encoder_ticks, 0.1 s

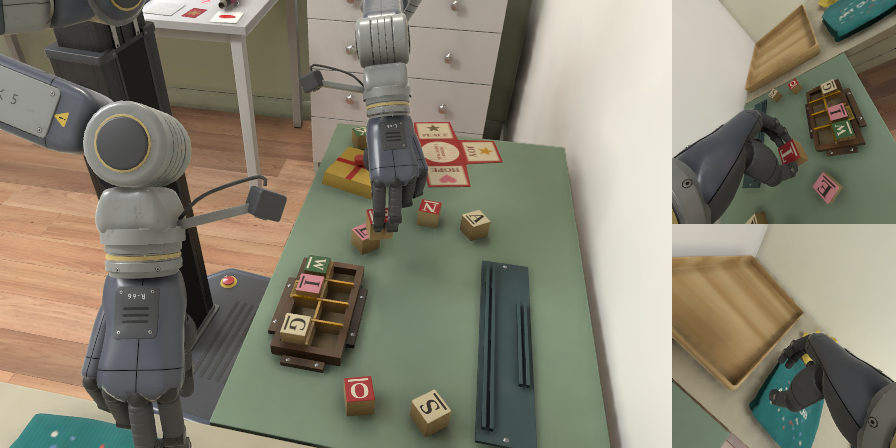R joints 98 97 -104 102 56 -67 86, 364 -572 172, 0 0 -100, 34 -94 0, 42, tips 15 18 125, 23 76 126, 6 75 125, -10 40 66, -21 39 59. L joints 0 62 -76 80 52 -61 12, 442 -172 112, 0 0 -100, -44 90 0, 30, tips 15 -23 125, 23 -69 125, 6 -68 126, -10 -41 59, -22 -41 54. Torso joints 597. Base. Camera 589 -789 626, -25 72 -65, 95 32 -1
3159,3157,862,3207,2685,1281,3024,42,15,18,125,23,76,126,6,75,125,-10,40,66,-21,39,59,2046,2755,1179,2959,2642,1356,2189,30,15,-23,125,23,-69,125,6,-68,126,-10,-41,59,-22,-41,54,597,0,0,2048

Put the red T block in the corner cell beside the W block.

3160,3157,862,3207,2685,1281,3024,42,15,18,125,23,76,126,6,75,125,-10,40,66,-22,40,59,2001,2761,1184,2923,2705,1374,2086,16,14,-30,124,23,-65,125,6,-65,124,-10,-41,59,-21,-41,54,597,0,0,2048
